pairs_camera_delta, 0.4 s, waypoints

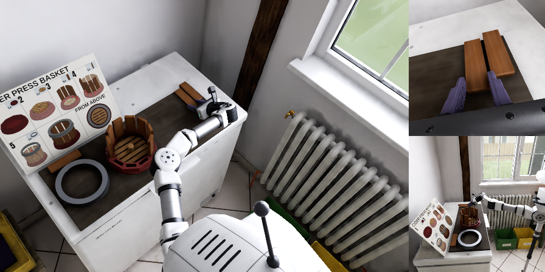R -46 -139 1484, -63 -23 74, 72 -52 46, 37. Base. Camera 1167, 11 -57 -82

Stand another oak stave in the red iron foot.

position x=-5 y=-5 z=-69 rotation rx=-16.0 ry=-2.8 rz=+16.3 grip=-11 | base forward=+0 left=+0 turn_left=+0.0
